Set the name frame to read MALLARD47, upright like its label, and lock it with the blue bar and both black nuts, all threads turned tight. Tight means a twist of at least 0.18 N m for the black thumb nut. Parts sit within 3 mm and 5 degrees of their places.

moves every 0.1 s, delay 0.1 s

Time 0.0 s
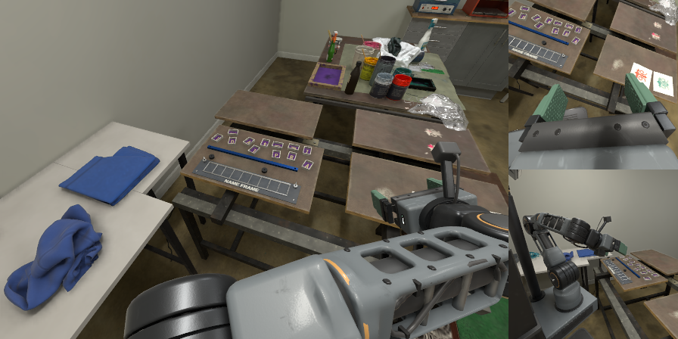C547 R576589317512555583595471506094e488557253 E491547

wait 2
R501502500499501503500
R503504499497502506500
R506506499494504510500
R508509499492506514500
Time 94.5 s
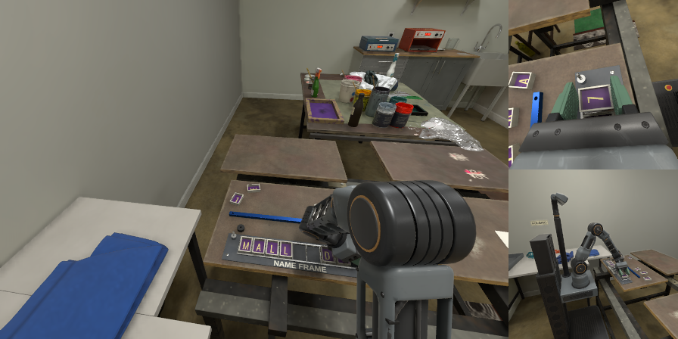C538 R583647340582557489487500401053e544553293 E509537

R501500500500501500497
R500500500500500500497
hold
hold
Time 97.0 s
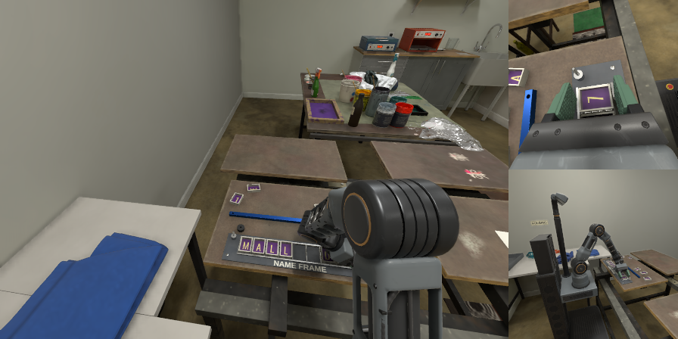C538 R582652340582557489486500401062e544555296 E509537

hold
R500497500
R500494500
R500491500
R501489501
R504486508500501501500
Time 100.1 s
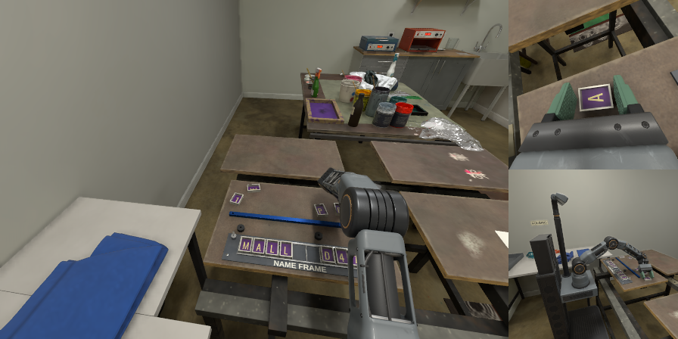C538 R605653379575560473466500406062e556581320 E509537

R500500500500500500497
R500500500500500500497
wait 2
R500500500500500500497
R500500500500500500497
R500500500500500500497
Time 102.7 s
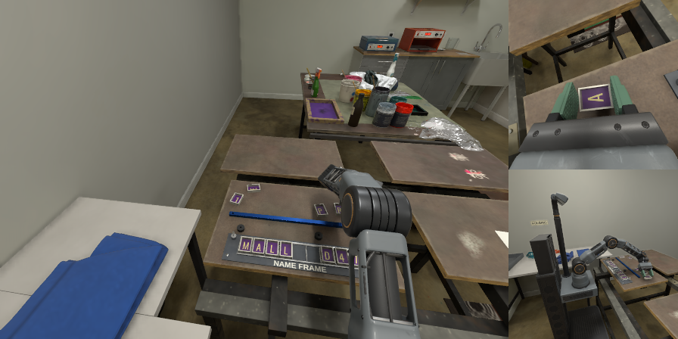C538 R604647378575560473467500406053e555577318 E509537

R470485485500498500500
R462487480500497500500
R458490478500496500500
R457493478500496500500
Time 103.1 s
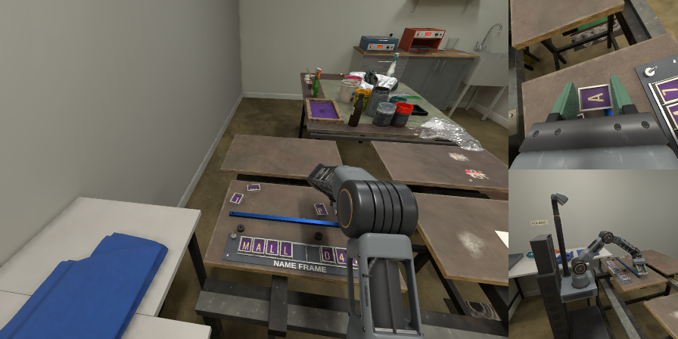C538 R589642371577560478472500404053e548567310 E509537

R457496478499497500500
R456498477499497500500
R456501477500497501500
R457503477500496501500
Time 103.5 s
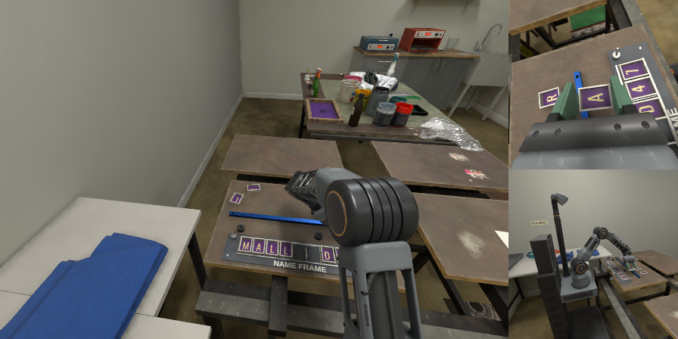C538 R570641361578560482477500403053e539560303 E509537

R457505478500496500500
R456508478500497500500
R457510478499497500500
R459511478499496500497
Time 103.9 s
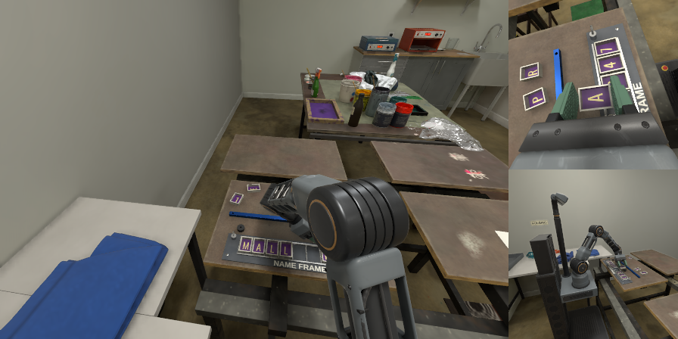C538 R551644352579560486483500402053e531558298 E509537

R467511482500497500497
R477509488500498501500
R488506494500499501497
R496502498500500500497
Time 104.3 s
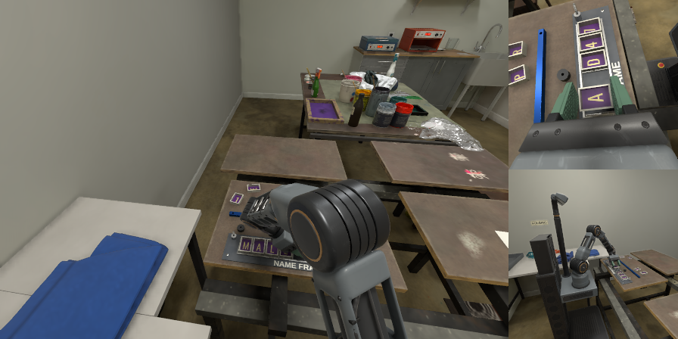C538 R541647346579560489487500401053e526558296 E509537

R500500500500501500497
R501500500500500501497
R500500500500500500497
hold
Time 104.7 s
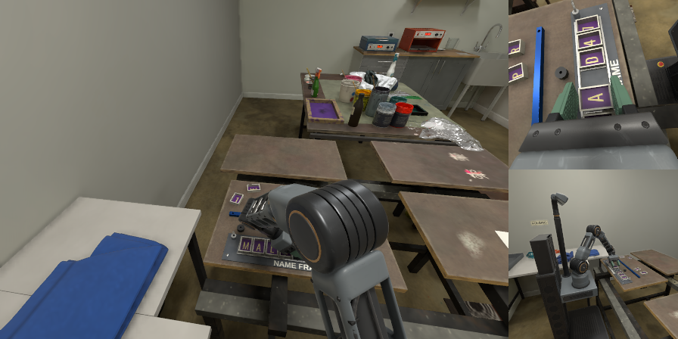C538 R540647346579560489486500401053e526558296 E509537

hold
hold
R499502500
R498504501
R499505501
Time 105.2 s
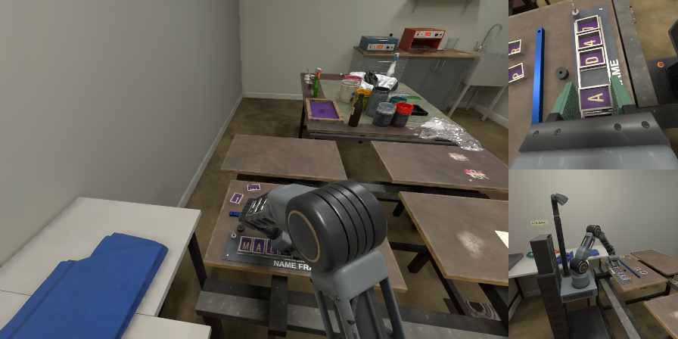C538 R540648346579560489486500401053e525559297 E509537

R499506500
R500506500
R500505500
R500505500
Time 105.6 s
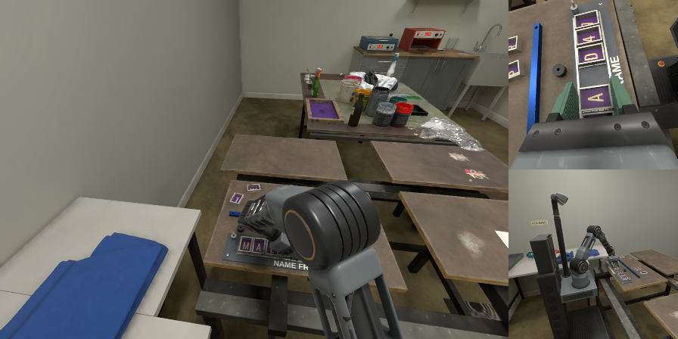C538 R540650346579560489486500401053e525560298 E509537

R500505500
hold
hold
hold
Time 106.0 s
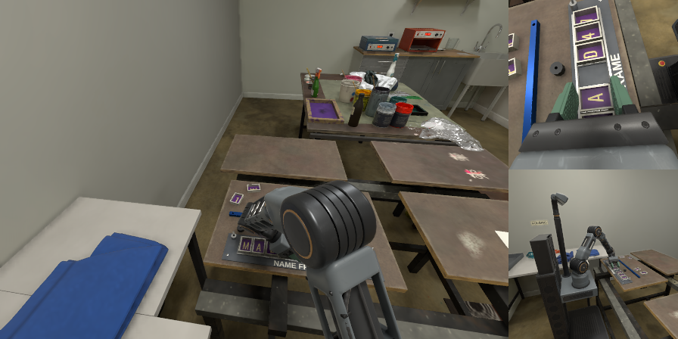C538 R540652346579560489486500401053e524560299 E509537

hold
hold
R500500500500500500510
R500500500500500500509
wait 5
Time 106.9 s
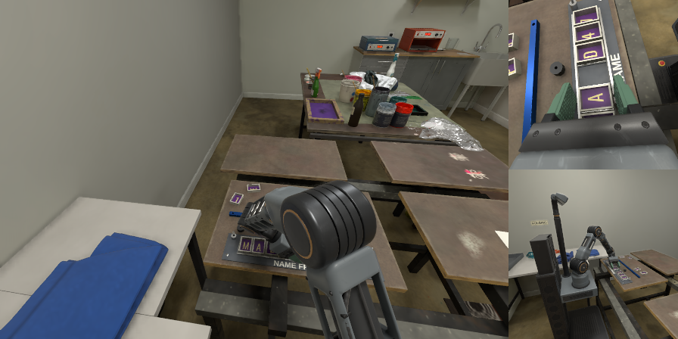C538 R540652346579560489486500401062e524560299 E509537

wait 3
R500497500
R500494500
R500491500
R502488501
R508485507
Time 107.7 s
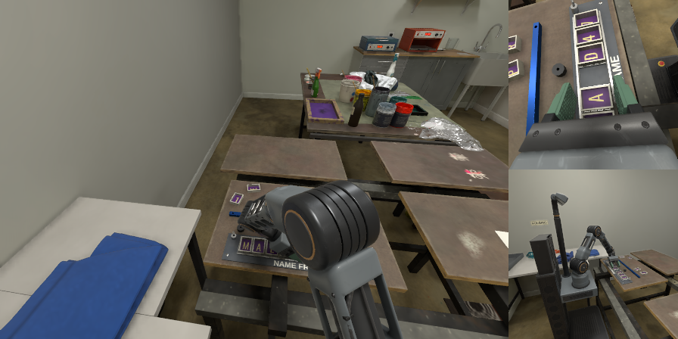C538 R540649346579560489486500401062e525559297 E509537

R515483515500499500500
R524485524
R532487531
R536491534
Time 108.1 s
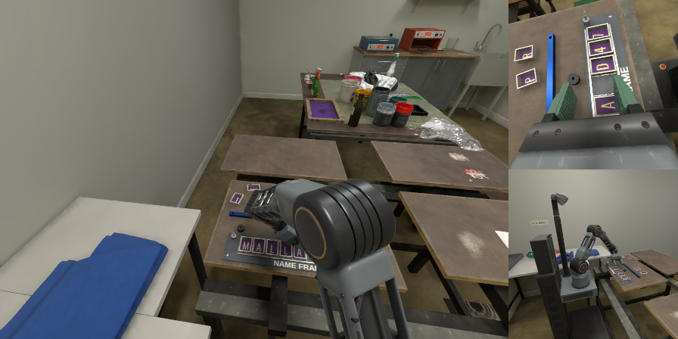C538 R548642354579560489487500401062e531558299 E509537

R536494535500499500500
R536497535
R536500535500499499500
R536503535
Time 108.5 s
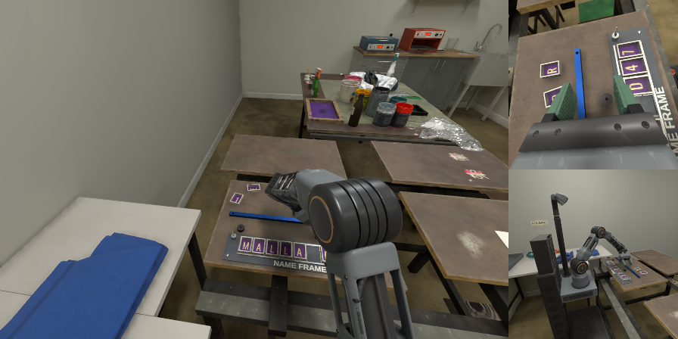C538 R564640369579560490487500401062e537563306 E509537

R536506535500498500500
R536509535
R534511533
R527512527
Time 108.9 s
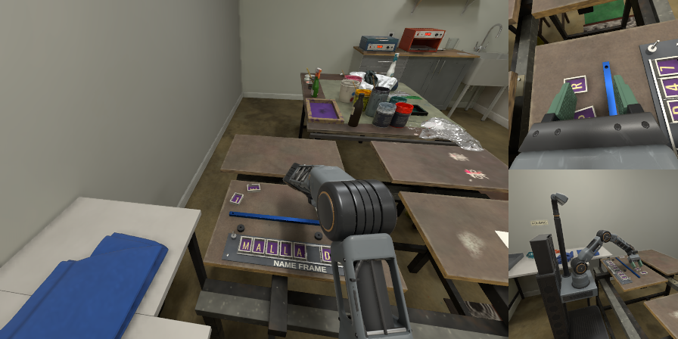C538 R579643384579560490489499401062e543573316 E509537

R519510519
R510506510
hold
hold
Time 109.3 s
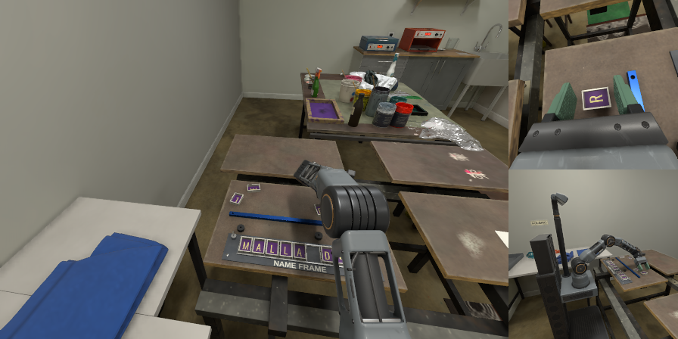C538 R586646390579560491489499401062e546578319 E509537

hold
hold
R500504500
R500508501501499499500
R500512501
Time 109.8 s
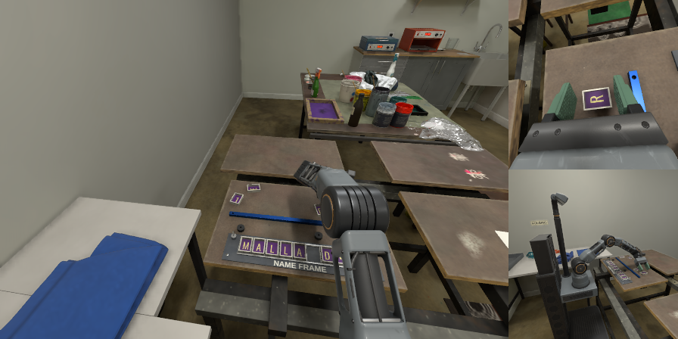C538 R586647391580560491489500401062e546579320 E509537

R499513500
R499512500
R500509500
hold
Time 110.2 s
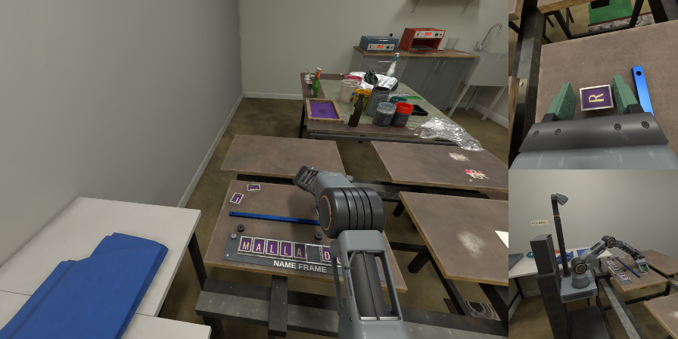C538 R586652391580559492490500401062e546581321 E509537

hold
R500500500500500500497
hold
hold
R500499500500500500497
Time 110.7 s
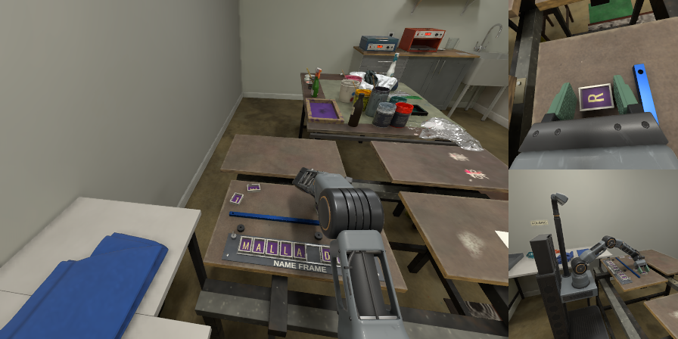C538 R586653391580559492490500401062e546581321 E509537

R500499500500500500497
R500500500500500500497
hold
R500500500500500500497
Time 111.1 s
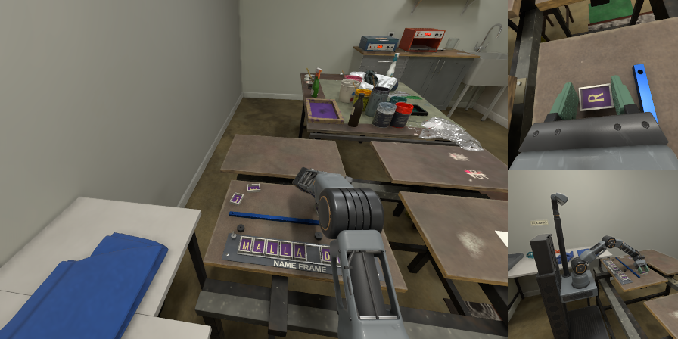C538 R586653391580559492490500401056e546581321 E509537

hold
R500500500500500500497
hold
R500500500500500500497
R500500500500500500497
R500500500500500500497
R500500500500500500497
R500500500500500500497
R500500500500500500497
R500499500500500500497
R500497500500500500497
R500494499500500500497
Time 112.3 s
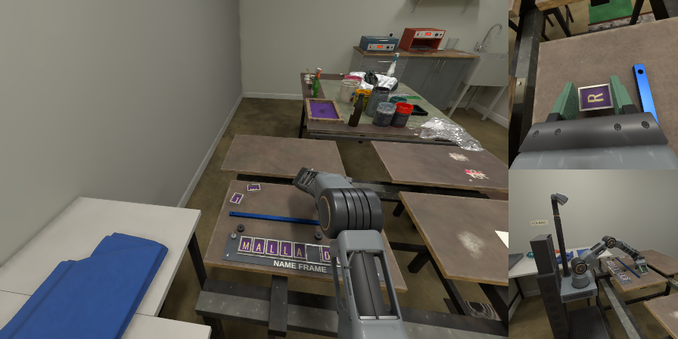C538 R586653391580559492490500401053e546581321 E509537

R500491499500500500497
R499488499500500500497
R495486493500501500497
R489484485500501500497
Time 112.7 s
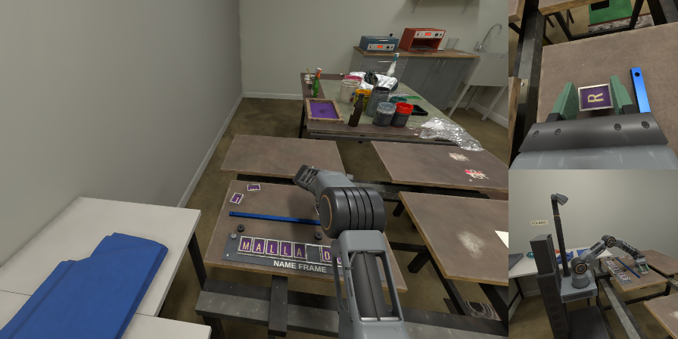C538 R585648390580559492490500401053e545578319 E509537

R482485475500501500497
R476488468500501500497
R473492465499501500497
R473495464
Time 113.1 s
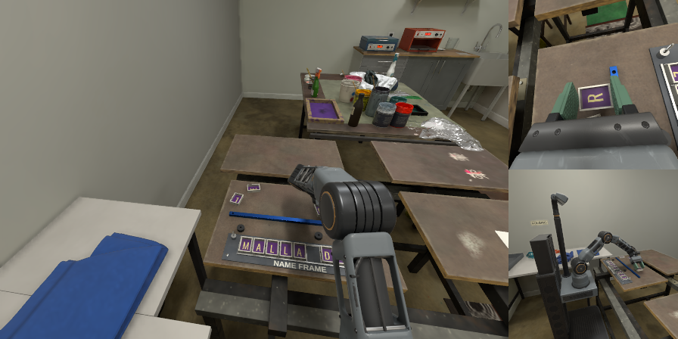C538 R577643379580559491489501401053e541567310 E509537

R473498463
R473500463500501500500
R473503464
R473506464
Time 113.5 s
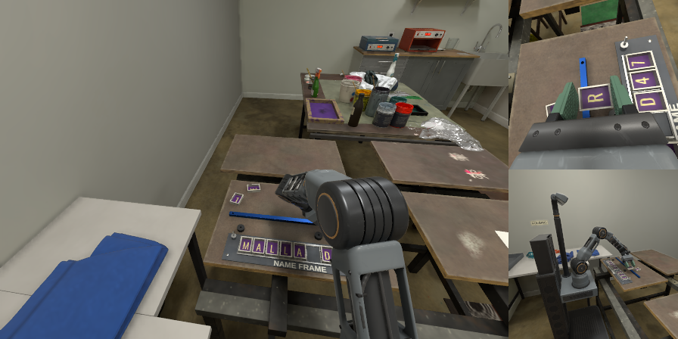C538 R565642363580559491488500401053e536559301 E509537

R472509464500502501500
R474510466
R479510472
R485509480499501500500
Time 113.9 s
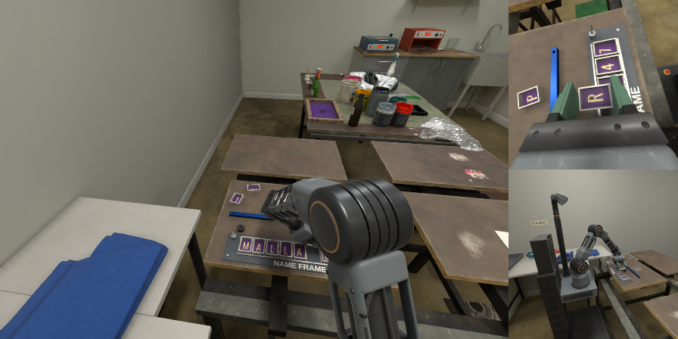C538 R553646347580560490487500401053e532556296 E509537

R492505490
R498502497
hold
hold
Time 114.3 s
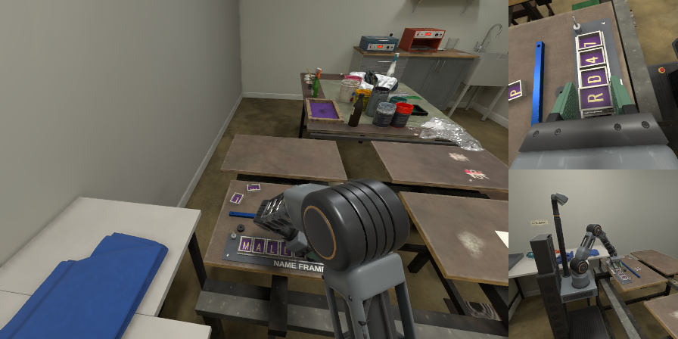C538 R551647344580559489486500401053e531556295 E509537

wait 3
R499502500
R498504500500499500500
R498505501
R499506500
